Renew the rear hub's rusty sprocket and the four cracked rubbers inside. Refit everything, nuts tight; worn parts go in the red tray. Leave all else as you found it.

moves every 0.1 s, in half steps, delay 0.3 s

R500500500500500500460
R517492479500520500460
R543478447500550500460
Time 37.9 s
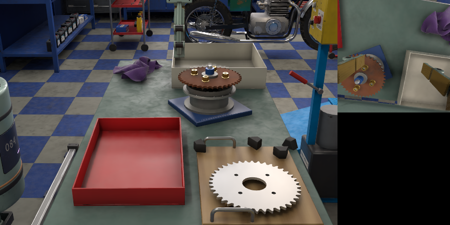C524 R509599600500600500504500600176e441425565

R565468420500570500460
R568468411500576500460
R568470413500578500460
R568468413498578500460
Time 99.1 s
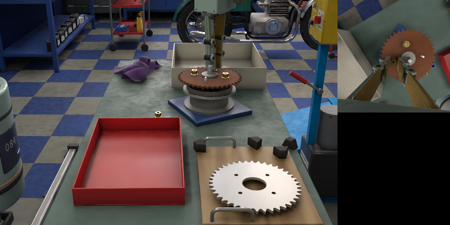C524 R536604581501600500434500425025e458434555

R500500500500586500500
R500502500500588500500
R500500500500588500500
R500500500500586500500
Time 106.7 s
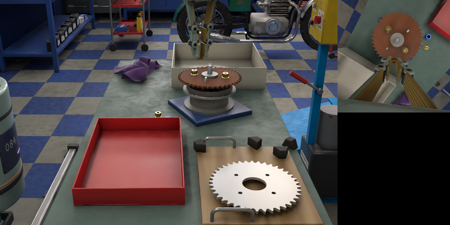C524 R522596587501600500404501473016e446426557

R457530521502580502500
R460536518502582500500
R464540517502580500500
R468544515500580502500
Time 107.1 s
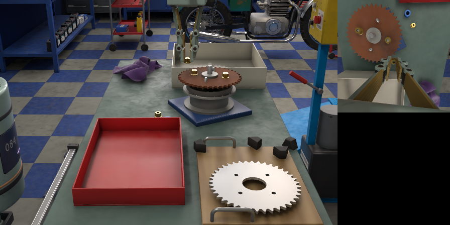C524 R513602592501600499405501530016e444426561

R470544513500580502500
R471548512502580502500
R472552514502580500500
R475558512502580500500
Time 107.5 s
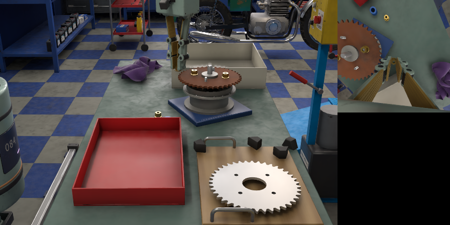C524 R506610595500600499431501572016e445428564

R481568509500558500500
R488576504500526500500
R496568503
R500548500502500500511
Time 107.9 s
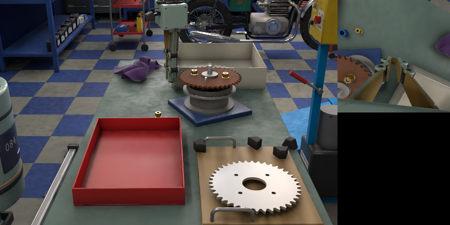C524 R501623597500600500483500599016e451434571

R500520500
R500508500
hold
hold
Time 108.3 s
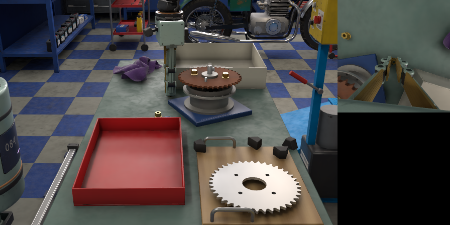C524 R500633597500600500485500599016e458441575

hold
hold
hold
R500472500
R500442498500502500500
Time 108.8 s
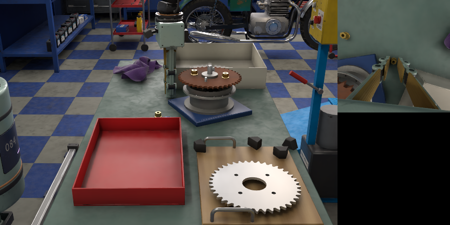C524 R500634598500600500485500599027e458441575

R503424495500510500500
R507432491498522500500
R512442486498548502500
R513444482500574502500
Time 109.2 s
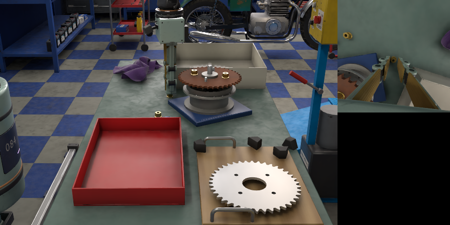C524 R500626597501600500486500599027e452435571

R519448477500588500500
R521452475500592500500
R522454472500592500500
R526458470500592500500
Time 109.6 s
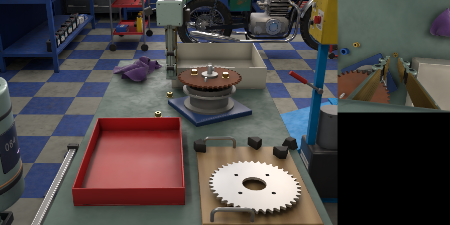C524 R503614594500600500525500597027e446428565

R525462466498594502500
R529466463498594502500
R533470461498594500500
R532472459500594498500
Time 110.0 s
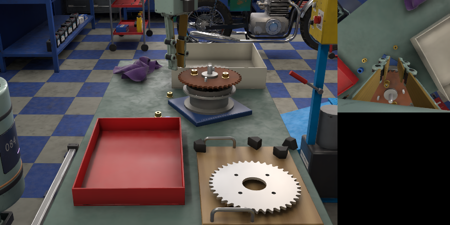C524 R507604589501600501579499561027e443425559

R532474459500594498500
R534476459498594500500
R534476459498594500500
R526482468498572500500
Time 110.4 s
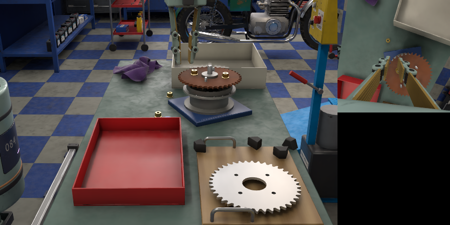C524 R514598581500600501600500498027e443423552

R512490484498534498500
R504498497498508498500
hold
R498500500500498500497
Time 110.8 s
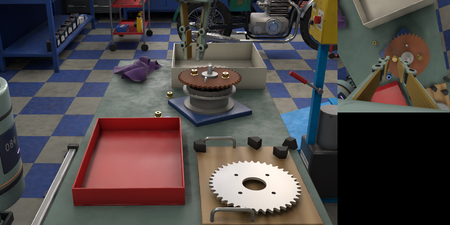C524 R520593573500600501583501444027e444422548

R498514500500498500500
R498532500
R500542500
R500540500
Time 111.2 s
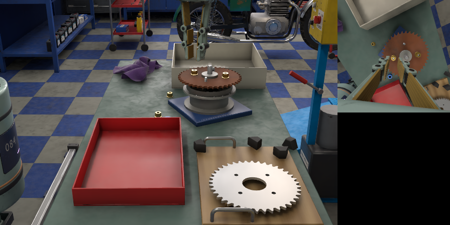C524 R520594573500600500583500444027e444423549

R500530500
R500524502
R500516500
hold
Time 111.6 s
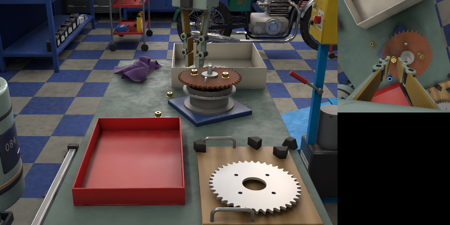C524 R520601573500600500583500444024e449426550

hold
R500498500500500500485
hold
hold
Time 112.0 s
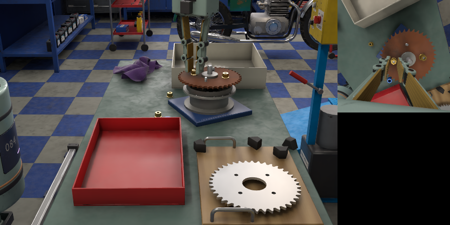C524 R520604573500600500583500444024e450427551

hold
hold
hold
R500500500500464500493
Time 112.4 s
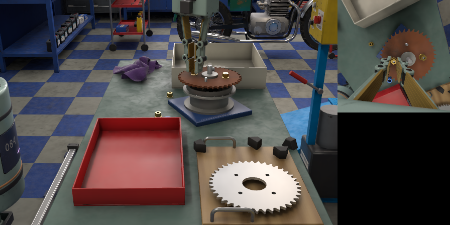C524 R520604573500600500583500444016e450427551

R500500500500430500500
R500500500500414500500
R500500500500414500500
R500500500500414500500
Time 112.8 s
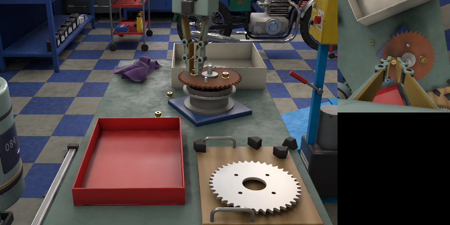C524 R520604573500600500591500458016e450427551

R500500500500414500500
R500500500500414500500
R500500500500412500500
R500500500500412500500
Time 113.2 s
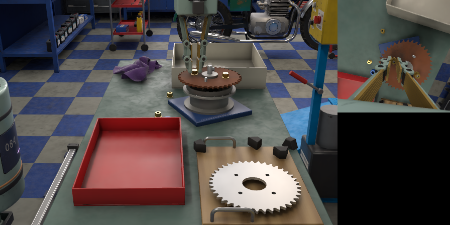C524 R520604573500600500597500525016e450427551

R500500500500414500500
R500500500500414500500
R500500500500414500500
R500500500500414500500
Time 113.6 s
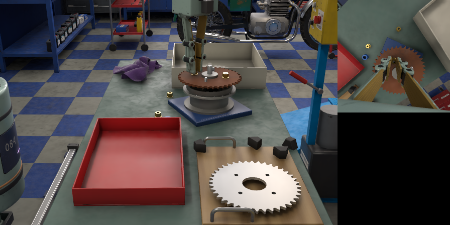C524 R520604573500600500569500572016e450427551

R500500500500414500500
R500500500500414500500
R500500500500414500500
R500500500500414500500
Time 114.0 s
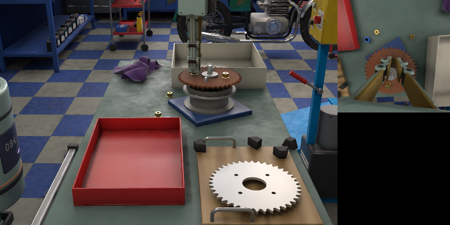C524 R520604573500600500508500600016e450427551

R500500500500414500500
R500500500500414500500
R500500500500414500500
R500500500500412500500
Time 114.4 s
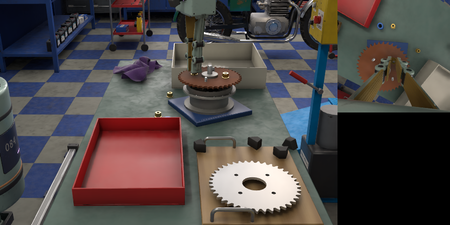C524 R520604573500600500448500586016e450427551

R500500500500412500500
R500500500500414500500
R500500500500414500500
R500500500500414500500
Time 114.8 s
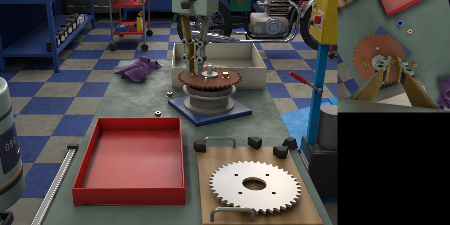C524 R520604573500600500408500539016e450427550

R500500500500414500500
R500500500500414500500
R500500500500414500500
R500500500500414500500
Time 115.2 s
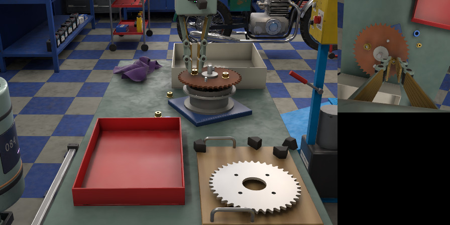C524 R520604573500600500401500487016e450427550

R500500500500414500500
R500500500500414500500
R500500500500412500500
R500500500500412500500
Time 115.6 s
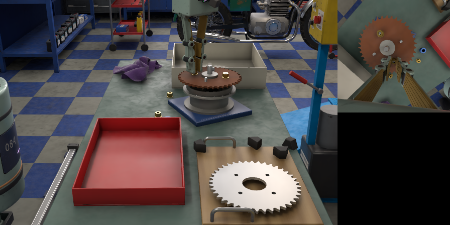C524 R520604573500600500432500427016e450427550

R500500500500414500500
R500500500500418500510
R500500500500446500509
R500500500500478500500
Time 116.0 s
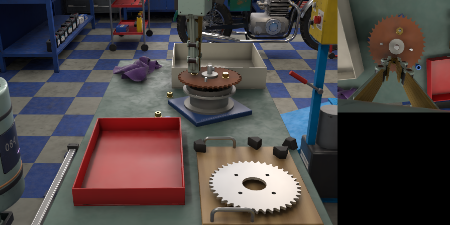C524 R520604573500600500488500401016e450427551

hold
R500500500500504500500
R500500500500532500500
R500500500500564500500
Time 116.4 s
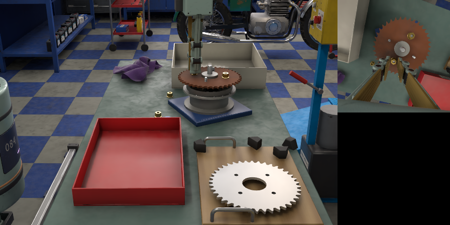C524 R520604573500600500513500401025e450427551

R500500500500584498500
R500500500500588498500
R500500500500586500500
R500500500500586500500
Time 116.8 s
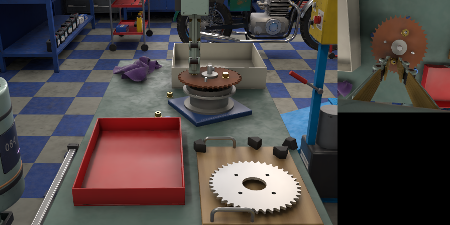C524 R520604573500600500476500403025e450427551

R500500500500586500500
R500500502500586500500
R500502500500586500500
R500502500500588500500
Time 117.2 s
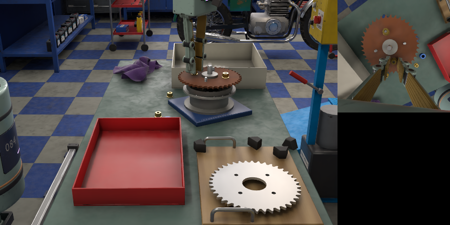C524 R520604573500600500424500435025e449427551

R500500500500588500500
R500500500500586500500
R500500500500586500500
R500500500500586500500
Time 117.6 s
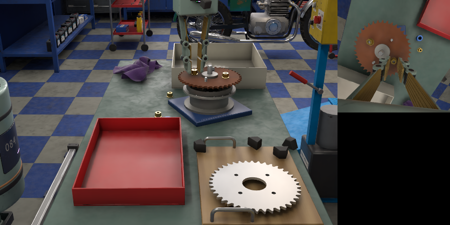C524 R520604573500600500400500492025e450427551

R500500500500586500500
R500500500500586500500
R500500500500588500500
R500500500500586500500
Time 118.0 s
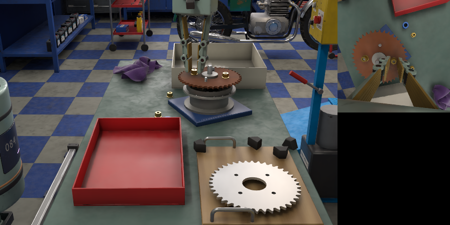C524 R520604573500600500414500551025e450427551

R500500500500586500500
R500500500500586500500
R500500500500588500500
R500500500500586500500
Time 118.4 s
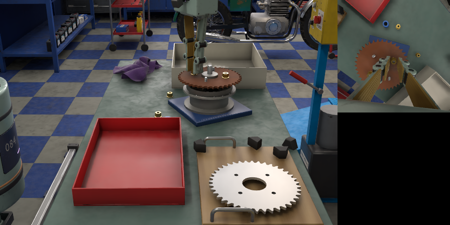C524 R520604573500600500460500592025e450427551

R500500500500586498500
R500500500500586498500
R500500500500586500500
R500500500500588500500
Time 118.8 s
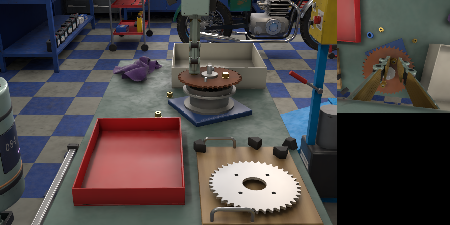C524 R520604573500600500521500598025e450427551

R500502500500582500484
R500500500500556500500
hold
hold
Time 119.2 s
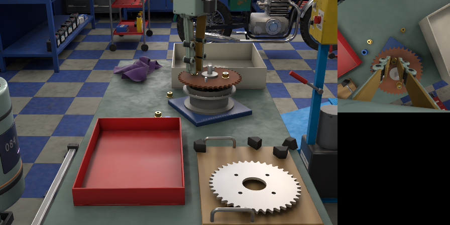C524 R520604573500600499573500568024e450427551

R500500500502496500500
R500500500500468500493
R500498500500436500500
R500498500500416500500
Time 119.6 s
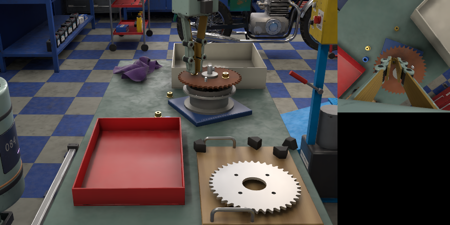C524 R520604573500600500579500561016e450427551

R500498500500414500500
R500498500500414500500
R500498500500414500500
R502498500500412500500
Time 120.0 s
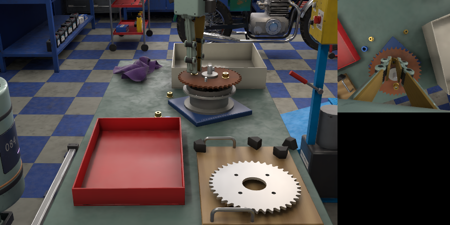C524 R520604573500600500539500592016e450427551

R500498500500412500500
R500500500500414498500
R500498500500414498500
R500498502500414500500
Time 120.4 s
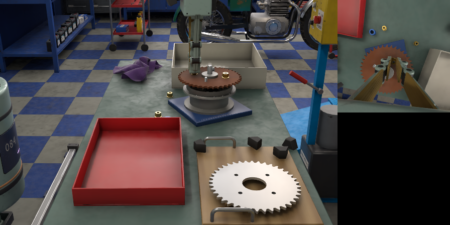C524 R520604573500600500477500597016e450427551

R502498502498414502500
R500500500498414500500
R500500500500412498500
R500498500502414498500
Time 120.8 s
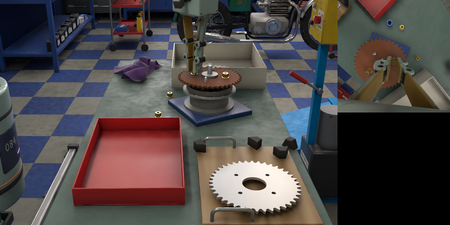C524 R520604573500600500425500567016e450427551

R500498500500414500500
R500498500498412500500
R500498500498412500500
R500498500500414500500
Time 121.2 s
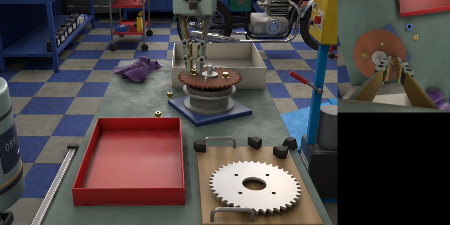C524 R520604573500600500401500511016e450427551

R500498500500414502500
R500498500500414500500
R500500500500414500500
R500498500500412500500
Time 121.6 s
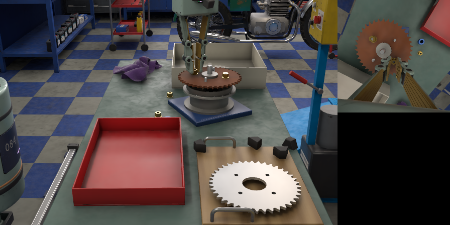C524 R520604573500600500413500451016e450427551

R500498500500412500500
R500498500500414500500
R500498500500414500500
R500498500500416500510
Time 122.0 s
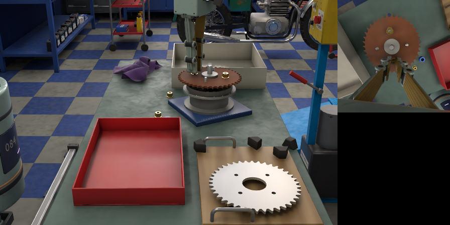C524 R520604573500600500458500409016e450427551

R500498500500444500509
hold
hold
R500500500500500500500
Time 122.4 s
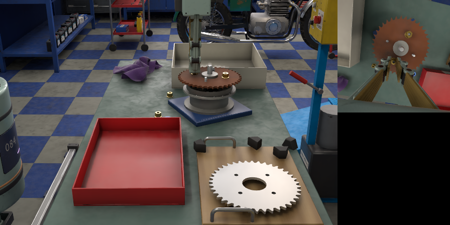C524 R520604573500600500511500401018e450427551

hold
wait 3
R500500500500536500500
R500502500500570500500
R500502500500586500500
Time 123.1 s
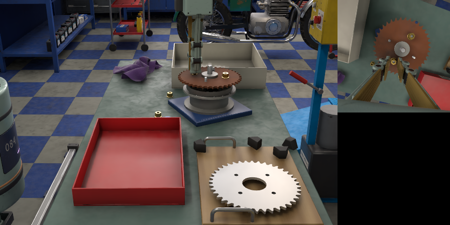C524 R520604573500600500513500401025e450427551

R500500500500588500500
R500498500500588500500
R500500500500586500500
R500502500500588500500
